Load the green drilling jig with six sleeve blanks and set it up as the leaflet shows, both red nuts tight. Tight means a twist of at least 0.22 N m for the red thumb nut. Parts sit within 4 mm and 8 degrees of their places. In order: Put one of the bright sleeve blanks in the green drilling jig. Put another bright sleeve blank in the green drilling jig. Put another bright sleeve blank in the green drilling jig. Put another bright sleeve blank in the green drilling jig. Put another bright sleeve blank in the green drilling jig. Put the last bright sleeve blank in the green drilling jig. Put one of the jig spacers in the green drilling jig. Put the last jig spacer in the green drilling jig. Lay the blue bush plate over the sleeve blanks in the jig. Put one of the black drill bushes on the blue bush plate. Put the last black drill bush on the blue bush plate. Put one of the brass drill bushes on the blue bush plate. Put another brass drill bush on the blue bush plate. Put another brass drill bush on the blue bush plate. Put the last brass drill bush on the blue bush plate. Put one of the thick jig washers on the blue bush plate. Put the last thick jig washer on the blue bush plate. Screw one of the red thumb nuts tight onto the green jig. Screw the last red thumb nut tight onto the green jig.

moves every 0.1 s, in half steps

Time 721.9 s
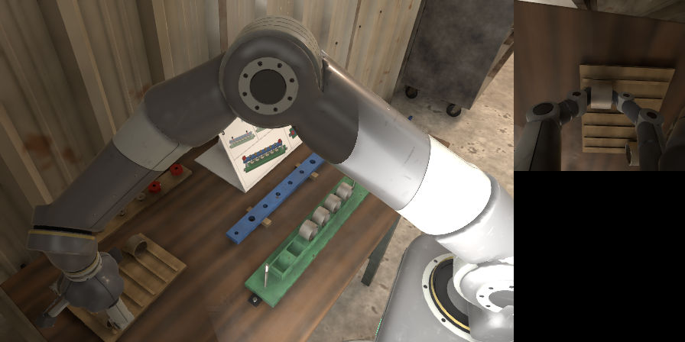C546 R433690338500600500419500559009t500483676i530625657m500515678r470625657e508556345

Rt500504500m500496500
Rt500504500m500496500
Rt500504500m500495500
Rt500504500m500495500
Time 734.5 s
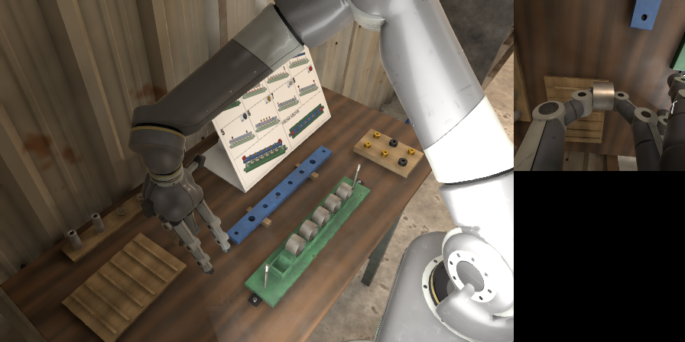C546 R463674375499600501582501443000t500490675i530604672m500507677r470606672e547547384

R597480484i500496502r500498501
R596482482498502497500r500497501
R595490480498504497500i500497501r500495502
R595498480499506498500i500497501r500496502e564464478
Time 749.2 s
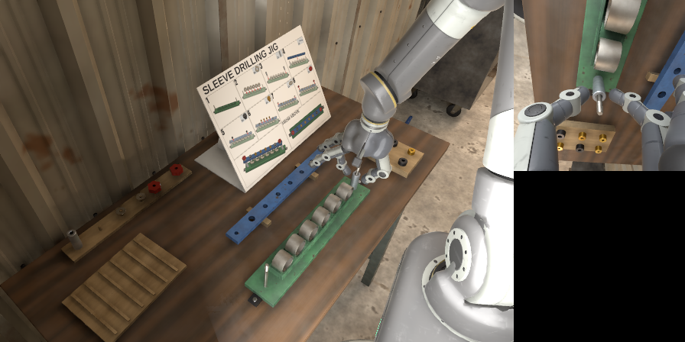C546 R569682428500600510413495550029t500473676i530611668m500525678r470614665e586529373

Ri500514489r500511491
Ri500511491
Ri500507494
Rr500502498
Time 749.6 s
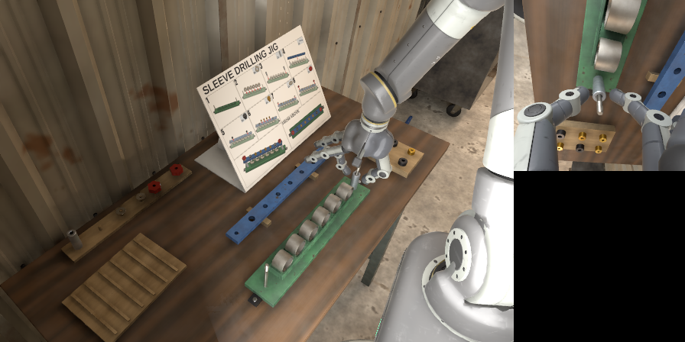C546 R569682428500600510413495550029t500473676i530623658m500525678r470623658e586529373

R500496500
R500480500
R497466495
R482464478500496500500
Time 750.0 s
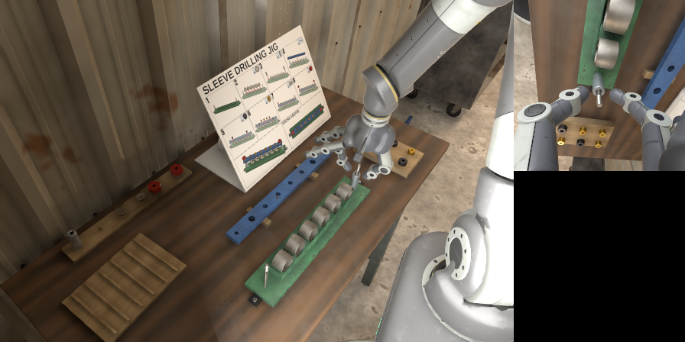C546 R568677427500599510413495550029t500473676i530624657m500525678r470624657e587526370

R464468463499490498500
R437476456499484498500
R414486461500480500500
R403494467497478499500
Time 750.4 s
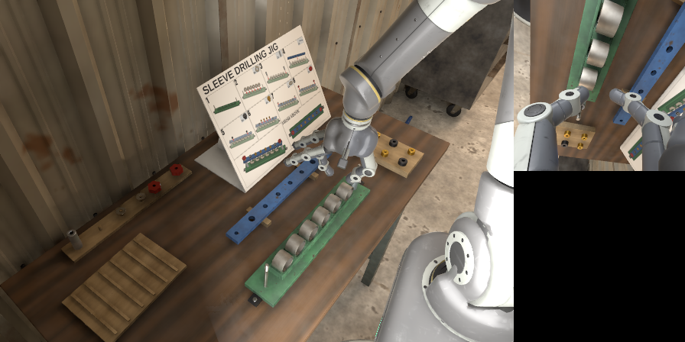C546 R553672418500599510407496538029t500473676i530624657m500525678r470624657e582522362

R398496475497476499500
R397498476500476500500
R397500476500476500500
R400500476500476500500
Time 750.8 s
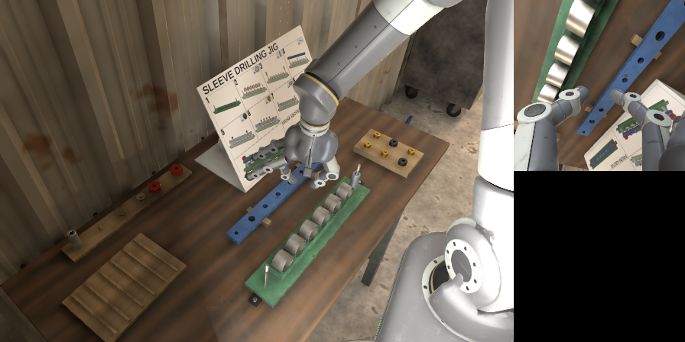C546 R530672412499600509402497520029t500473676i530624657m500525678r470624657e573523363

R398500477500476500500e466514518
R397500476500476500500e465516519
R398498477498478501500
R397498476498478501500
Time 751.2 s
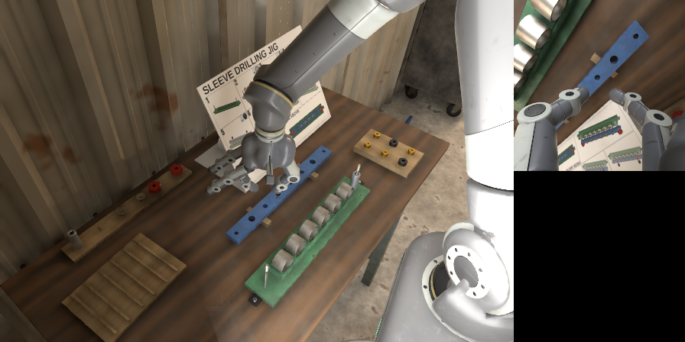C546 R507672406498600508400498502029t500473676i530624657m500525678r470624657e564527367

R397498476500476500500
R398498475500476500500
R398498475500478500500
R398498477501478502500
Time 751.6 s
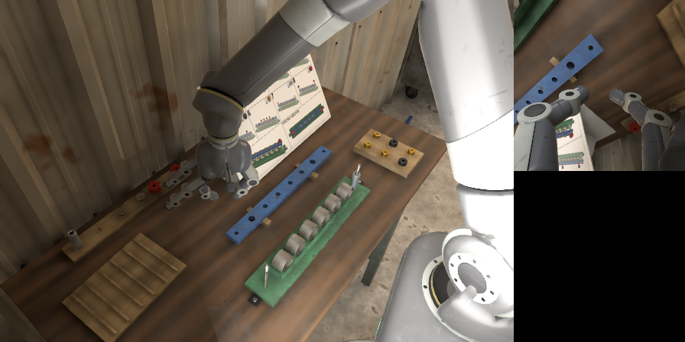C546 R484671400497600508401499484029t500473676i530624657m500525678r470624657e553532369

R398498477501476502500
R400500476500476500500
R398500477500476500500
R397498476501476502500
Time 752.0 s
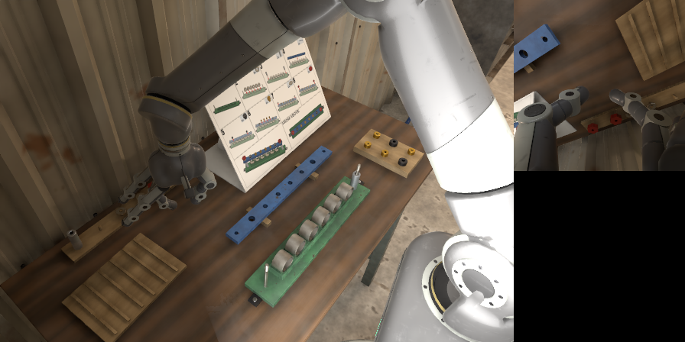C546 R461671395496600507406499466029t500473676i530624657m500525678r470624657e541540371

R397498476501478502500
R398498477503478501500
R398500477503476501500
R397500476500476500500
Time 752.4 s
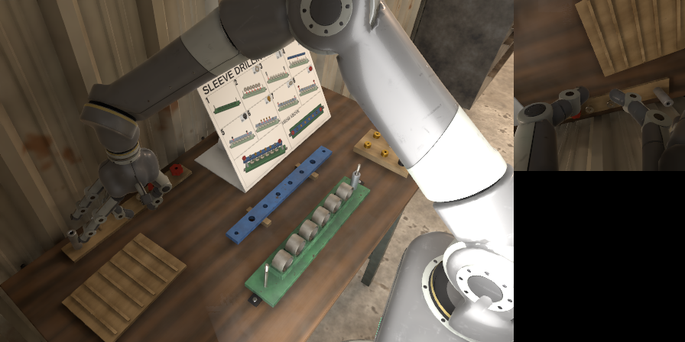C546 R438671389496600507414500449029t500473676i530624657m500525678r470624657e527550371

R398500477500478500500
R398502477501478502500
R401504478501478502500
R405508482501480502500
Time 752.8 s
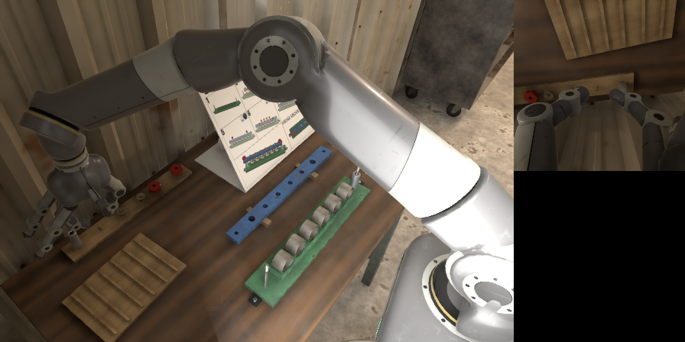C546 R416672383495600506424500435029t500473676i530624657m500525678r470624657e512565367

R412512485501484502500
R431518490501490502500
R455526494501494502500
R477520500
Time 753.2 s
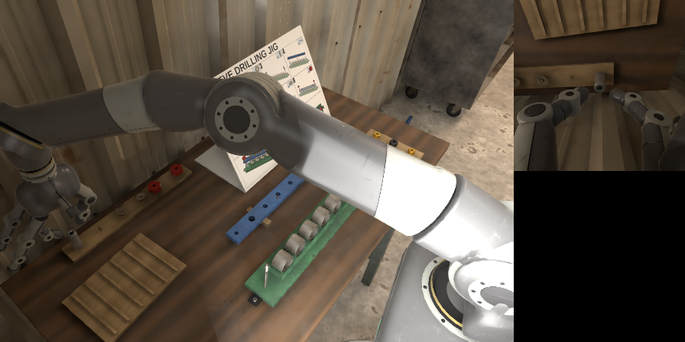C546 R402676381495600506429501430029t500473676i530624657m500525678r470624657e501583360

R492508502
hold
R502500499501500502500
R500500500
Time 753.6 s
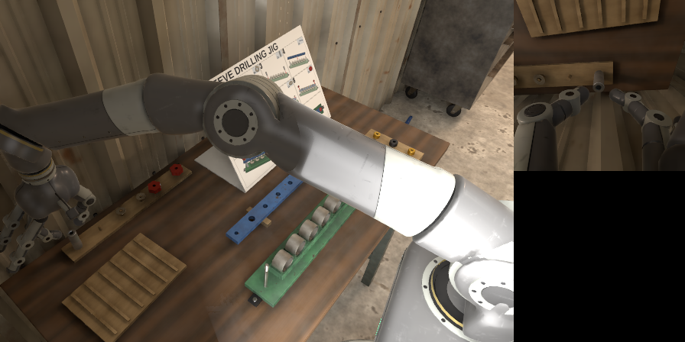C546 R402677381494600506429500430029t500473676i530624657m500525678r470624657e500584360

hold
R500510500
R500524500
R500532500
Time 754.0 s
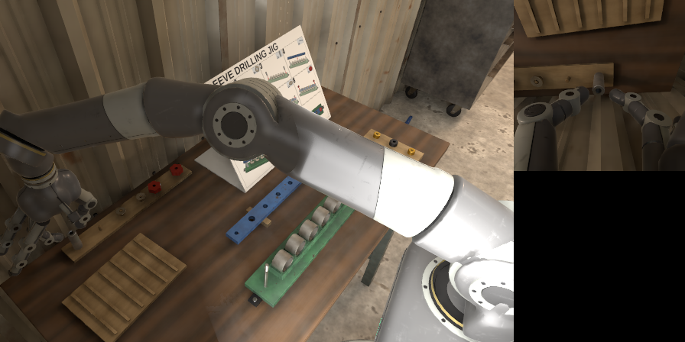C546 R402680381494600506429500430029t500473676i530624657m500525678r470624657e500585360

R500530500
R500518500
hold
hold
Rt500501500m500499500
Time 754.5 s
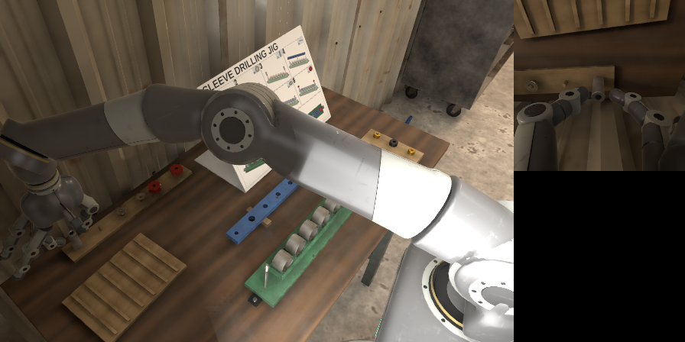C546 R402684381494600506429500430029t500473676i530624657m500525678r470624657e499587360

Rt500505500m500496500
hold
Rt500505500m500496500
Rt500505500m500496500
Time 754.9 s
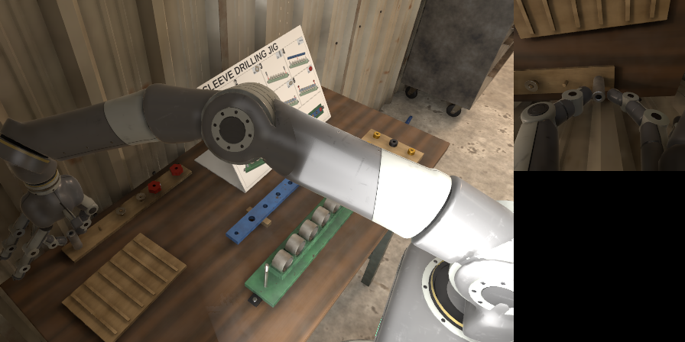C546 R402684381494600506429500430021t500477676i530624657m500521678r470624657e499587360

Rt500505500m500496500
Rm500496500
Rt500504498i500499501m500493497r500499501
Rt500512495i500495505m500481492r500494505
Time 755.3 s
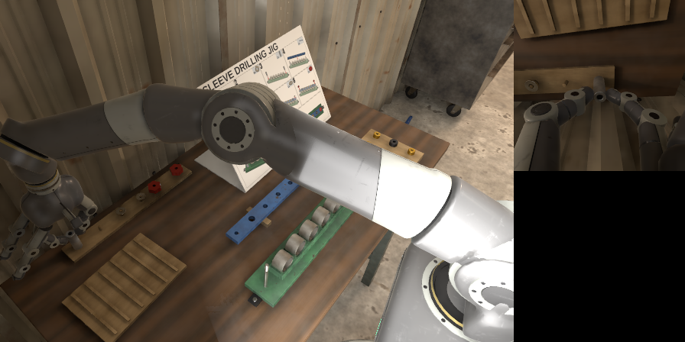C546 R402684381494600506429500430016t500480676i530624657m500519678r470624657e499587360

Rt500517492i500493506m500473487r500493506
Ri500492506r500492506
R500492500t500518492i500492506m500474488r500492506
R500482500i500492506m500473488r500492506
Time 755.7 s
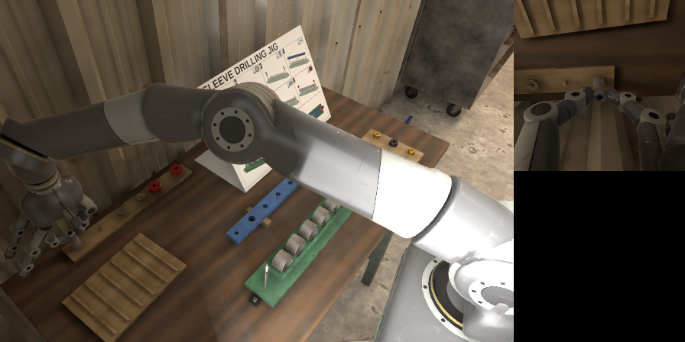C546 R402683381494600506429500430013t500481675i530615665m500517677r470615665e499587360

R500474500t500518492i500492505r500492505
R500472500i500492505r500492505
R511468496500502500500i500492505r500492505
R527462491500506500500t500518493i500492505r500492505
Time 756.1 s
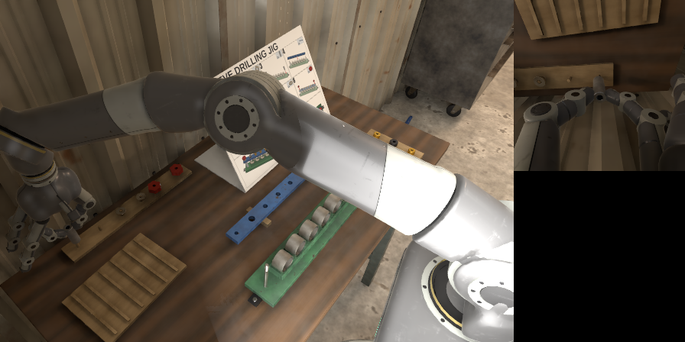C546 R403676380494600507428500431012t500481675i530605671m500517677r470605671e501582360

R548460487500512500500t500517493i500492505m500474488r500492505
R570464481500518500500i500493503r500491504
R584472477500524500500
R595472476499532498500
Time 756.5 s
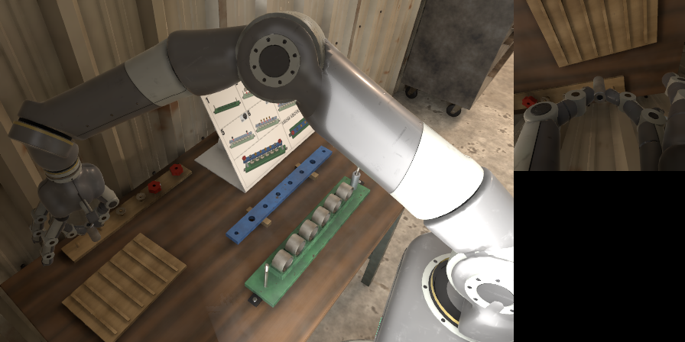C546 R420669376494600508418500443012t500481675i530597675m500517677r470596676e512562362

R601474474499536498500i500497501m500475489r500498501
R604476475499536498500
R605478477499536498500
R604480475498538497500
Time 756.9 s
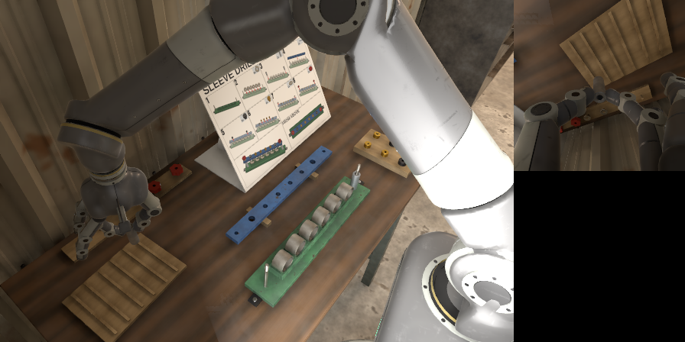C546 R443664371496600509405499469013t500481675i530595676m500517677r470594676e526543359

R602480476498538497500t500516494m500476489
R602478476499536498500
R604478475499536498500
R604480475499538498500
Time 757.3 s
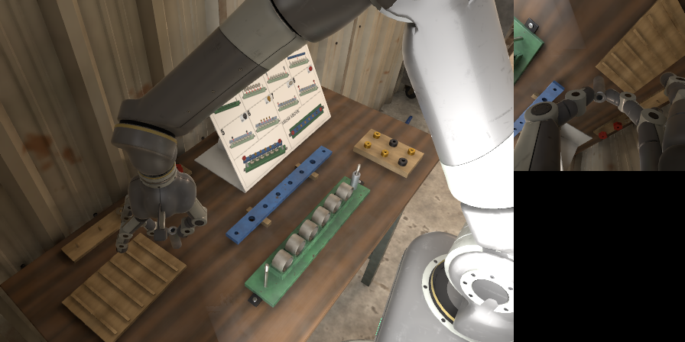C546 R467660366499600509400499497013t500481675i530595676m500517677r470594676e541529351

R602480476499538498500t500515494m500477490
R602480476498536497500
R602482476498536497500
R602484476499538498500t500514494m500478490
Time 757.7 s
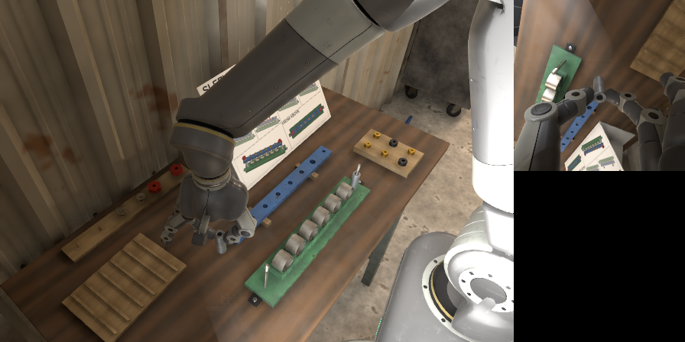C546 R490656361501600509403499526013t500481675i530595676m500517677r470594676e556519340

R599488475499536498500
R593496477499534498500
R576508483499528498500
R543522490499516498500
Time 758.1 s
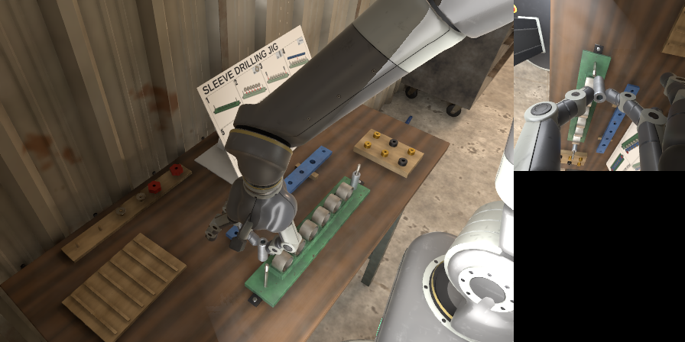C546 R509656357503600508412499548013t500481675i530595676m500517677r470594676e569515330

R517528497498506497500
R504516500
R500504500
hold
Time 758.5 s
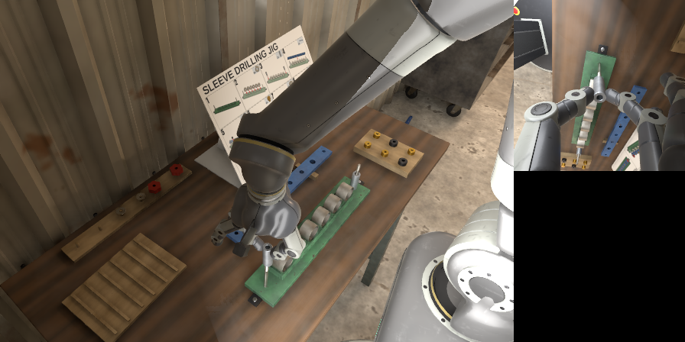C546 R510659357504600507413500549013t500481675i530595676m500517677r470594676e568515332

hold
hold
R501502497502500503500
R501504497503500505500
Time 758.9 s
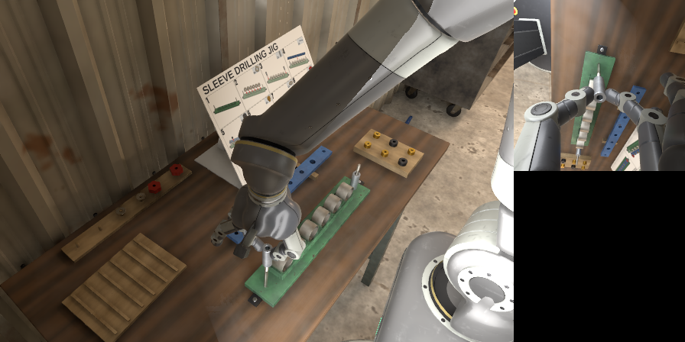C546 R510660356503600508413499549013t500481675i530595676m500517677r470594676e568515331

R501504497503500505500
R500504500500500504500
R502506499
R500510500
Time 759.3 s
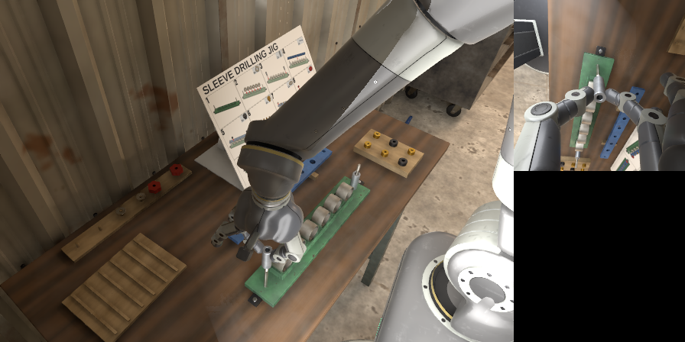C546 R510661356501600509413496549013t500481675i530595676m500517677r470594676e568515331

R500522500
R500536500
R500546500
R500550500
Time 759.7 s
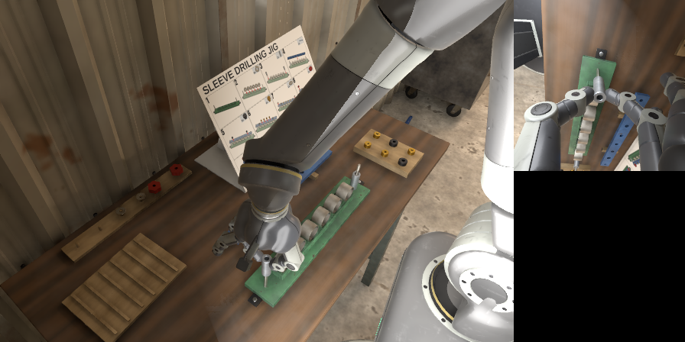C546 R510670356501600509413497549013t500481675i530595676m500517677r470594676e562517336

R502552499
R502552499
R500546500
R500534500
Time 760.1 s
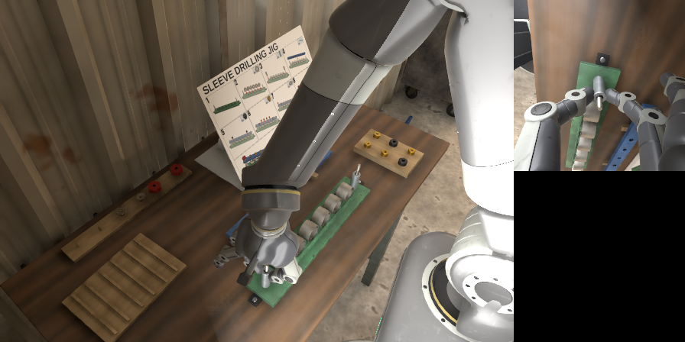C546 R510681356501600508413497549013t500481675i530595676m500517677r470594676e550522342

R500516500
hold
hold
R500500500t500511496m500483494
Rt500504499m500494498
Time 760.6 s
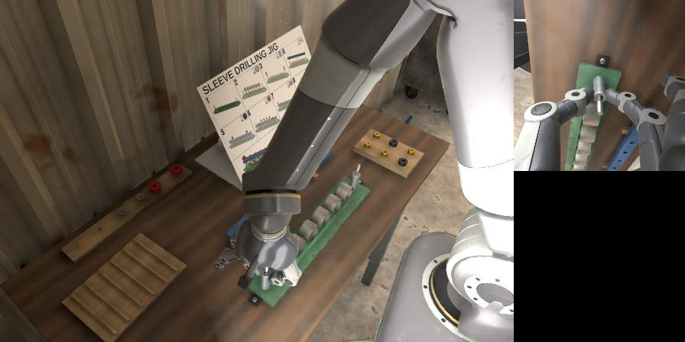C546 R510682356501600509413496549013t500481675i530595676m500517677r470594676e548523342

Rt500499500m500501500
Rt500498500m500502500
Rt500497500m500503500
Rt500496500m500504500
Rt500493500i500514493m500505500r500514493
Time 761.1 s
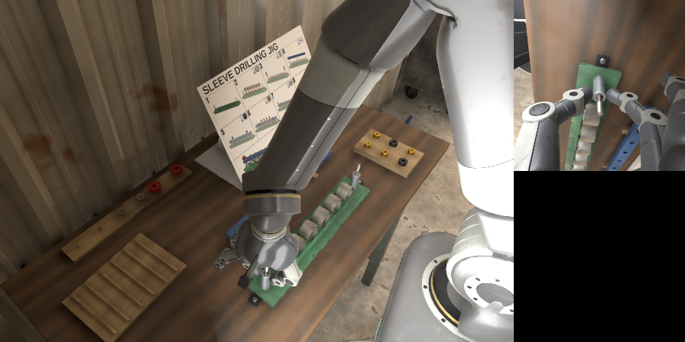C546 R510682356501600509413496549020t500478676i530595676m500521678r470594676e548523342

Rt500495500i500517491r500520489
Rt500496500i500521488r500522486
Ri500517488r500516489
Ri500513490r500512491
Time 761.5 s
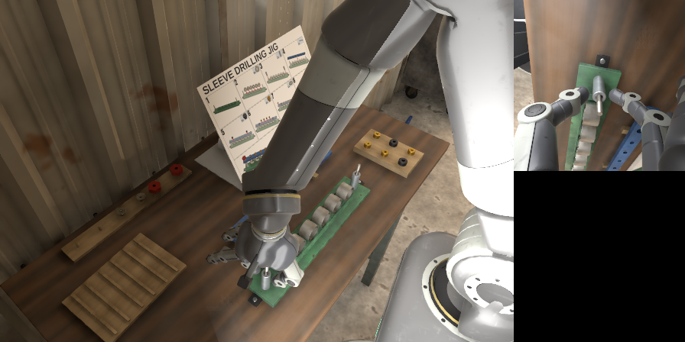C546 R510682356501600509413496549029t500473676i530616664m500525678r470616664e548523342

Ri500508493r500508494
Ri500505496
R500498500r500502498
R500496500
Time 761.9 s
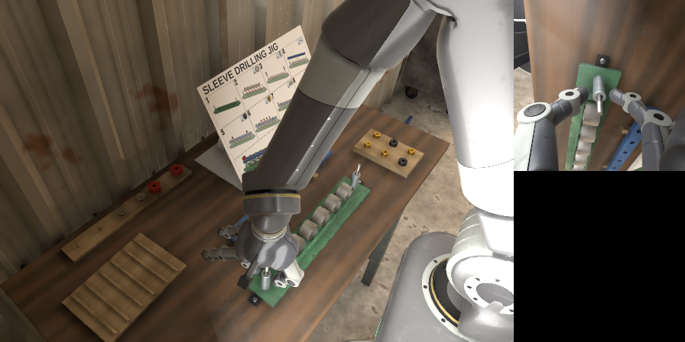C546 R510682356501600509413496549029t500472676i530625657m500525678r470624657e548523342

R500484500
R500474500r500503497
R502482499
R502496499
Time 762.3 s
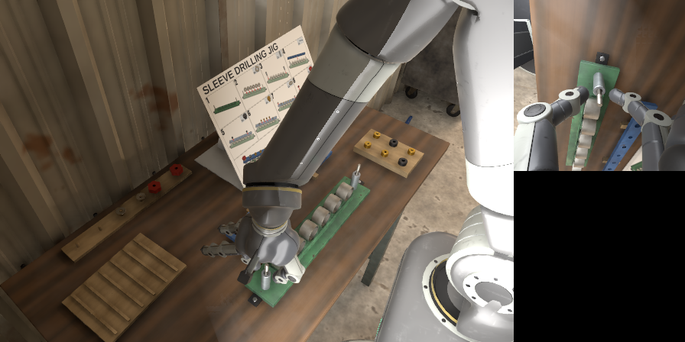C546 R510678356500600509413496549029t500472676i530625657m500525678r470622659e552521341

R497500499
hold
Rm500501501r500503497
Rt500491504i500495504m500510503r500499501
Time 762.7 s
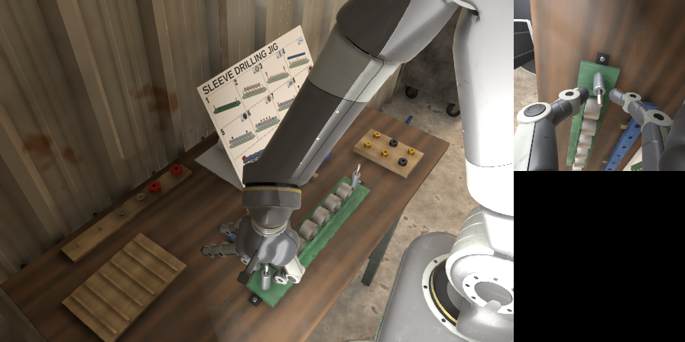C546 R510678356501600509413496549029t500472676i530625657m500525678r470622659e552521341

Rt500471507i500487510m500527506r500491507
Rt500448504i500475517m500550504r500480514
Rt500444497i500474515m500553498r500472516
Rt500460495i500478512m500537495r500476513
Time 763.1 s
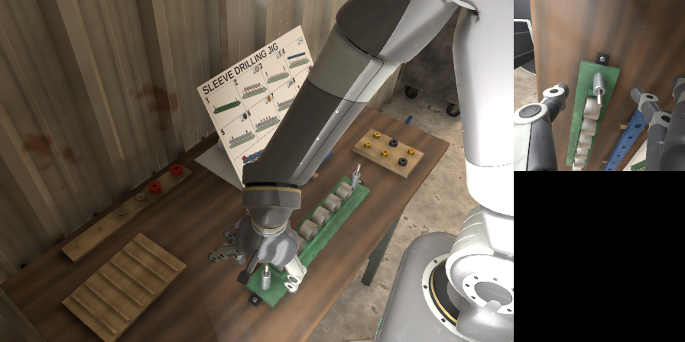C546 R510678356501600509413496549115t500431682i530603672m500569684r470605671e552521341

Rm500521494
Rt500488496
Rt500493497
R501498502t500500498i500495500m500497499r500495500
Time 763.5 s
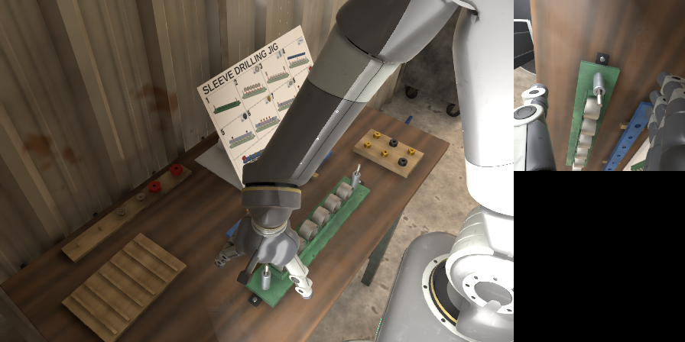C546 R510678356501600509413496549152t500409677i530591678m500590678r470591678e552521341

R504484514t500510499i500487500m500488500r500488500
R506472529500502500500m500488500
R509476546498504501500t500510499i500489499m500489499r500490499
R509486558498506501500t500508499i500489499m500489499r500490499
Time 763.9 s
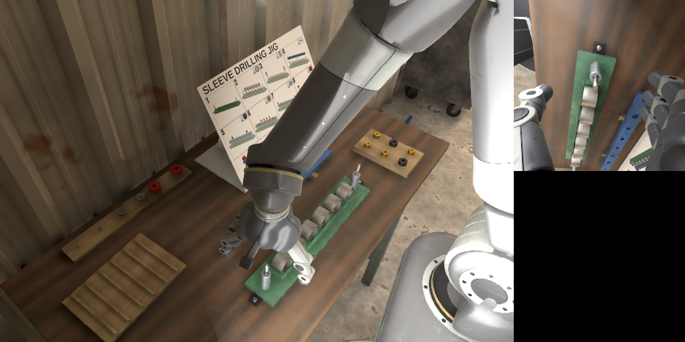C546 R511674362500600508414496550135t500419676i530578678m500577678r470578679e557519342

R510494564497506499500t500507500i500489500m500489500r500489500
R512496563497504499500t500507500i500488500m500487500r500489500e513506534
R512496563497504499500t500507500i500487500m500487500r500488500
R512498563498506501500t500508500i500488500m500488500r500489500
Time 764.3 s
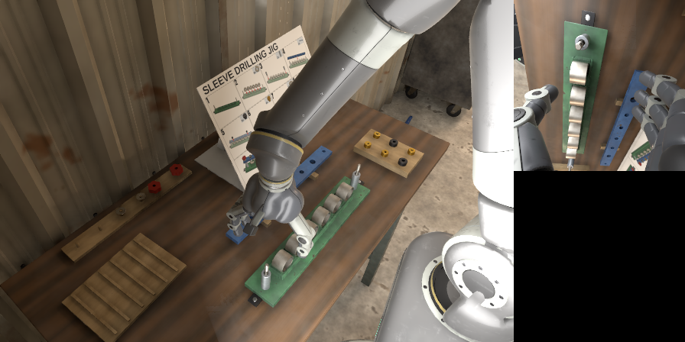C546 R513673376501600506416497554112t500427676i530563678m500562678r470565678e560520349

R512500563498506501500t500508500i500488500m500487500r500488500
R512502563500506500500t500509500i500487500m500487500r500488500
R513502564500504500500t500510500i500488500m500488500r500488500
R513504564497504499500t500511500i500488500m500488500r500488500
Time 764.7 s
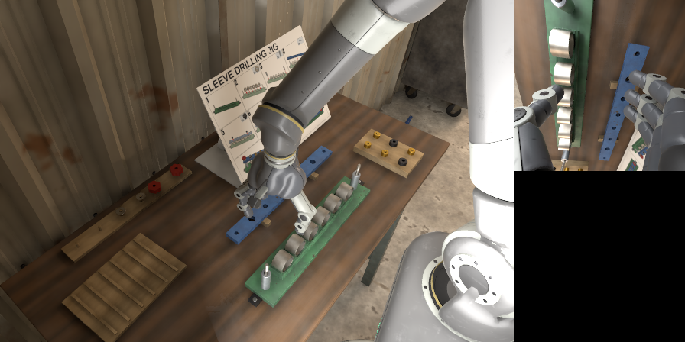C546 R516673391501600505418498557088t500436676i530549678m500547678r470551678e561523356

R512506563497506499500t500511500i500488500m500489500r500488500
R514508562498506501500t500511500i500495500m500495500r500489500
R514510562t500510500i500495500m500496500r500495500
R514512562500504500500t500511500i500497500r500496500
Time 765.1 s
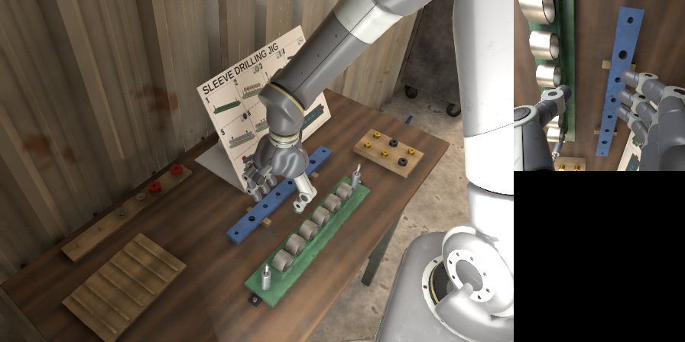C546 R518675405500600502420499560068t500447676i530539678m500539678r470538678e562526364

R514518559498506501500t500511500
R516520558498506501500t500507500i500500501m500500501r500499500
R516522558498504501500t500505499i500496500m500496500r500496500
R514526555498504501500t500503500i500499500m500499500r500499500
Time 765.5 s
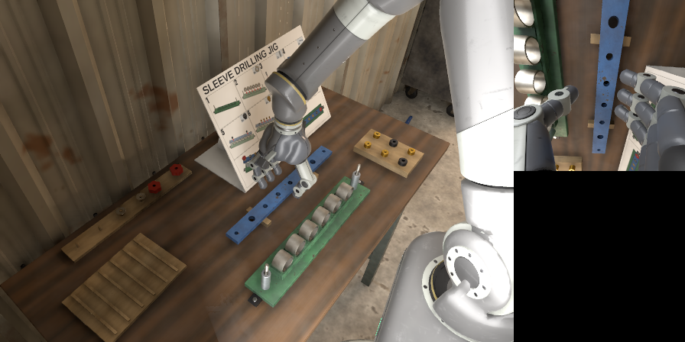C546 R522679418500600500422500563057t500457676i530537678m500537678r470537678e563532374

R510532540t500505499i500497499m500497499r500497499
R507532526t500512498i500495499m500495499r500495499
R503520512t500503500i500501500m500501500r500501500
hold
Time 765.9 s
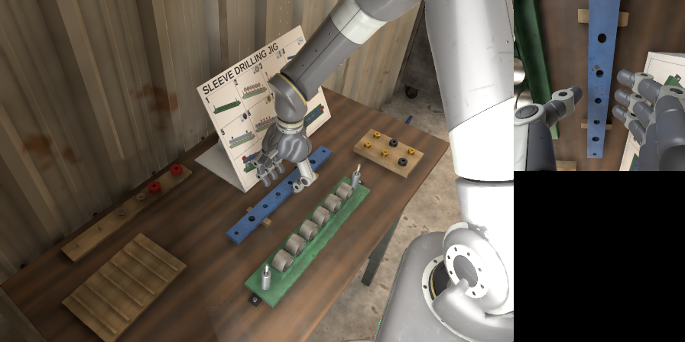C546 R523686425500600499423500564045t500464675i530533678m500533677r470533678e562537381

hold
hold
R500500500
R500500500500502500500
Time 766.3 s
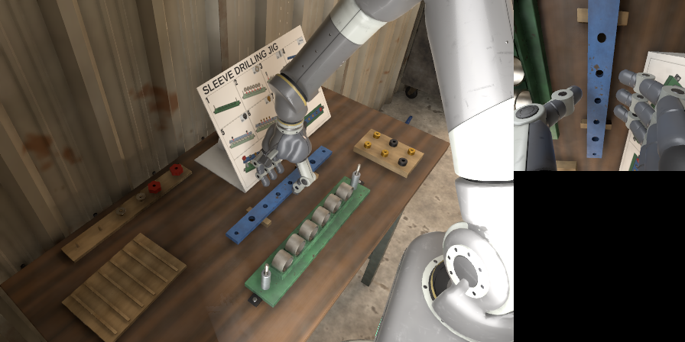C546 R523686425500600500423500564051t500462676i530536678m500536678r470536678e562537380

hold
hold
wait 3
R502516499
R502530499
